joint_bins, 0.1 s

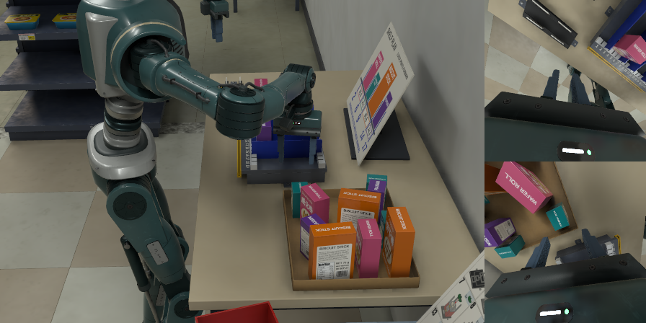R joints 91 70 -101 123 -95 81 -13, 366 -290 1001, -1 0 -100, -91 41 1, 62. L joints 90 84 -78 131 98 -99 54, 315 330 1103, 0 0 -100, 12 -99 0, 24. Torso joints 484. Base. Camera -88 -1566 1797, 21 83 -51, 97 -26 -3

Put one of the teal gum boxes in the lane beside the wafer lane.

127 133 127 127 125 126 115 144 128 128 128 128 128 128 128 56 128 128 128 128
